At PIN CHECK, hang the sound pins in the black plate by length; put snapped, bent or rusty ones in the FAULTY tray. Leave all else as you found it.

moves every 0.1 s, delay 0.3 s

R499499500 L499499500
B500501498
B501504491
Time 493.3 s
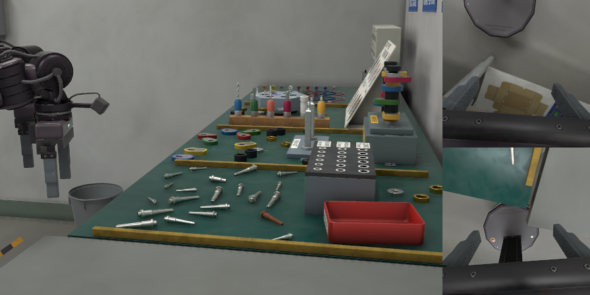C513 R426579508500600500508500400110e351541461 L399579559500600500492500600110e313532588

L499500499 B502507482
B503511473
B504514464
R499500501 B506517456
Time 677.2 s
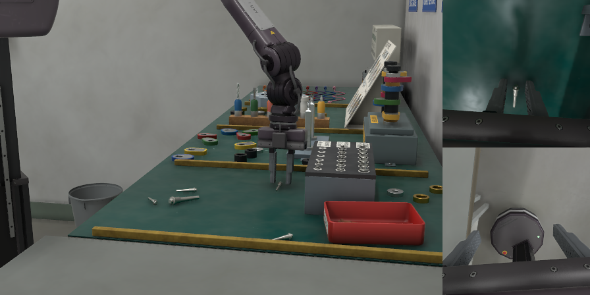C513 R381579451500600500401500487110e331540524 L538600577496599488595500470027e498473612

hold
hold
hold
hold
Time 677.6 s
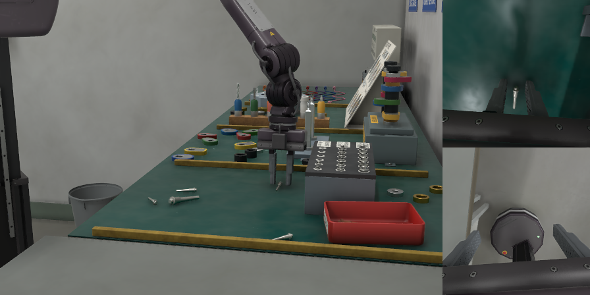C513 R381579451500600500401500487110e331540524 L538600577497599488595500470026e498473612

hold
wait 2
L499494500501502496500
L500488499503505492500
L500483498505508489500
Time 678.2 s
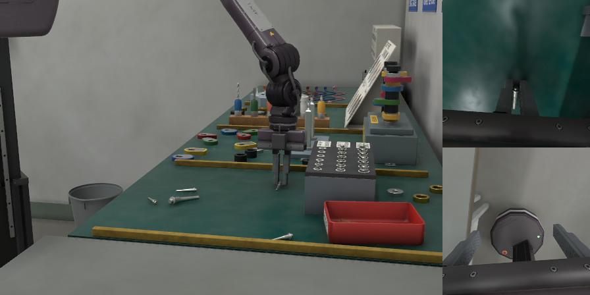C513 R381579451500600500401500487110e331540524 L538600577497599488595500470010e498473612

L501480497506509488500
L502479496506509487500
L504480495506510487500
L505481494507510487500
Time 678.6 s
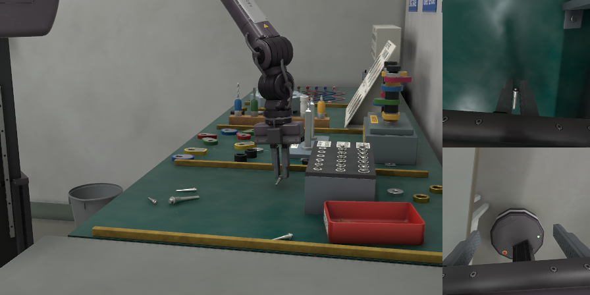C513 R381579451500600500401500487110e331540524 L539595576509599494592490461010e497470615

L505481493508509487500
L505481492509509487500
L506481492509509487500
L506482491509509487500
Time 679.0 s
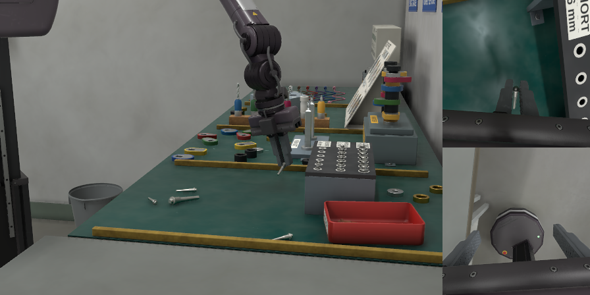C513 R381579451500600500401500487110e331540524 L541586574528596501581477447010e495465619

L507482490510508488500
L507483490510508488500
L507483490510508488500
L507484490511508488500
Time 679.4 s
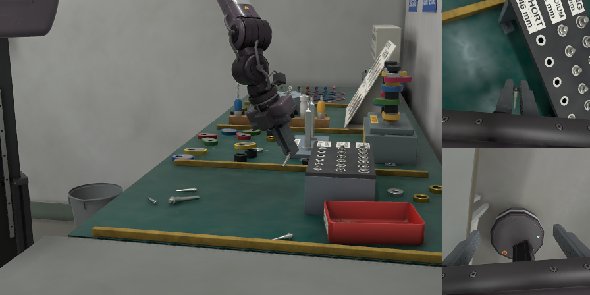C513 R381579451500600500401500487110e331540524 L544578570547588509568471432010e495465619

L508484490512507488500
L508484489512506488500
L508484488512506489500
L508485488513506489500
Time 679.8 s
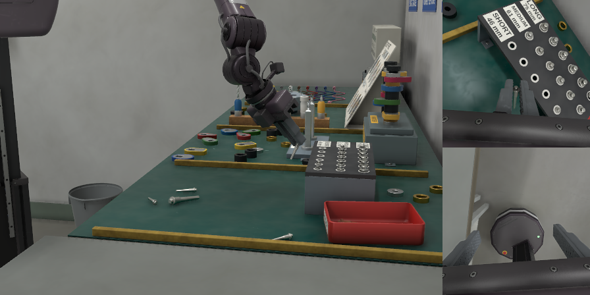C513 R381579451500600500401500487110e331540524 L549570565565574516552472419010e497469614

L509486488513506489500e508513478
L509487487513505489500
L510488487513505489500
L510493486513504489500
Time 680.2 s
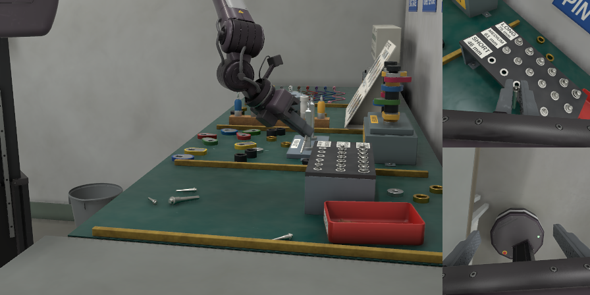C513 R381579451500600500401500487110e331540524 L553564559578559522539482410010e500475607

L510498486513504489500
L506504490512503491500
L501508496510502493500
L498505499505501496500
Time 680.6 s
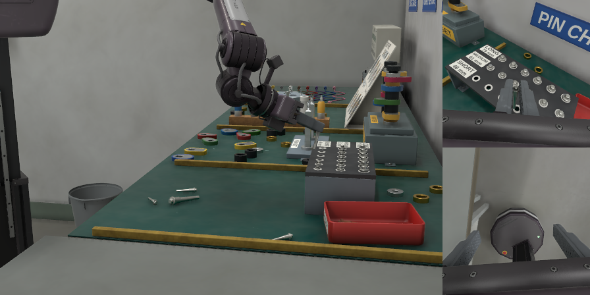C513 R381579451500600500401500487110e331540524 L558561552588540526531494405010e502483595

hold
L498499501
hold
hold
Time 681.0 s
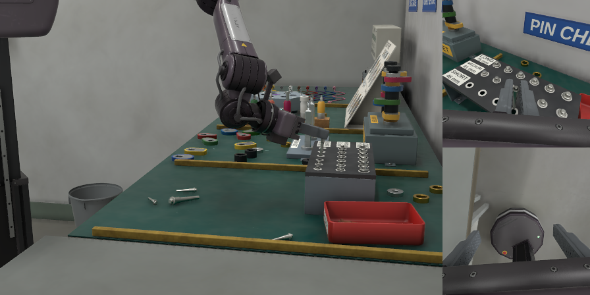C513 R381579451500600500401500487110e331540525 L559564551591531528529501404010e502488590

L498502499
L497505499
L497508499
L497510500
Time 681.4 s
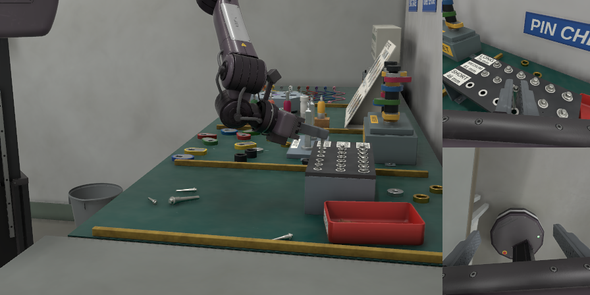C513 R381579451500600500401500487110e331540524 L559565551591531528529501404010e502488589

L497511500
L496511500
L496511500
L496511500
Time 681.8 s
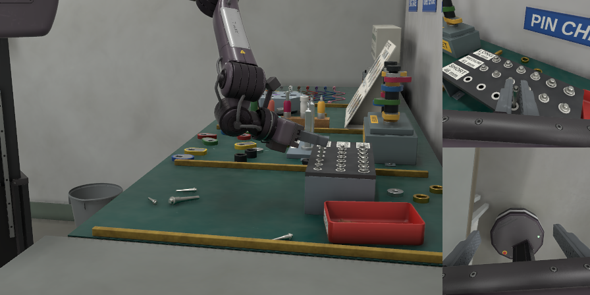C513 R381579451500600500401500487110e331540525 L559569551591531528529501404010e502489587

L497509500
L498505501500500500510
L498501500500500500508
hold
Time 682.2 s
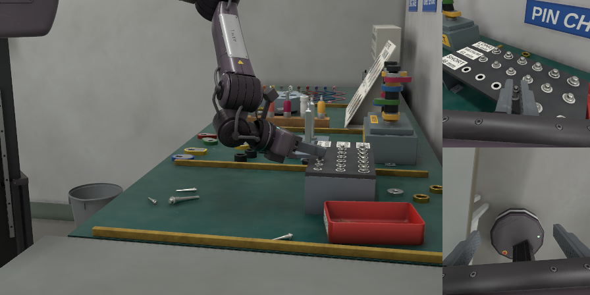C513 R381579451500600500401500487110e331540525 L558574551591531528529501404010e502491585

hold
L498499501
hold
hold
